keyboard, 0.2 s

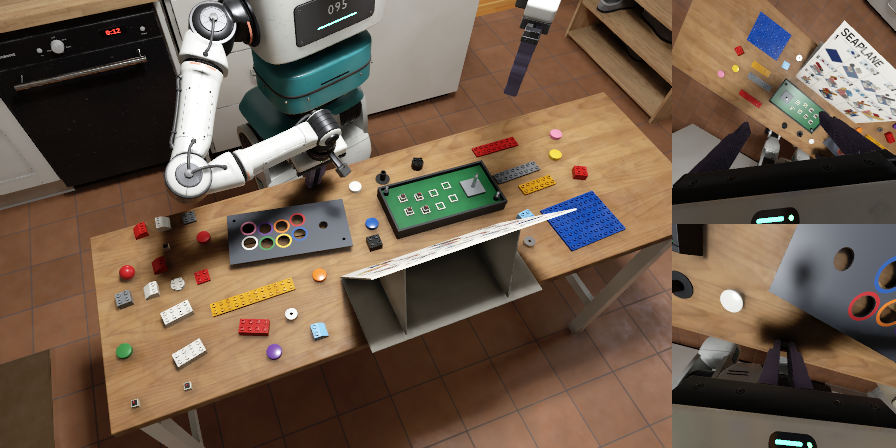R -67 1026 821, -14 97 22, -86 -1 -51, 13. L 352 643 792, 0 100 0, -43 0 -91, 128. Base. Camera 1046, -1 83 55, 100 1 0

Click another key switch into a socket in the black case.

R> d1 r22 x13 L> r6 q7
